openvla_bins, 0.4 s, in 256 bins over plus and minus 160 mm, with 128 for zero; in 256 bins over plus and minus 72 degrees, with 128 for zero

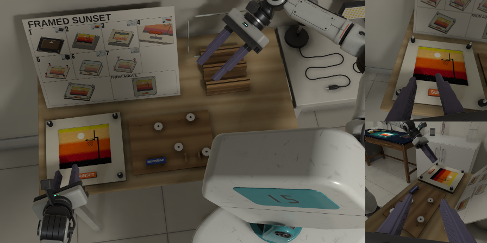R 74 -146 1276, -68 70 22, -58 -69 42, 59. L -323 144 1295, -11 -40 91, 93 -36 -4, 40. Base. Camera 2131, 0 -38 -92

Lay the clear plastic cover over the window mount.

104 68 120 140 153 123 92 179 105 112 113 163 122 80 128 128 128
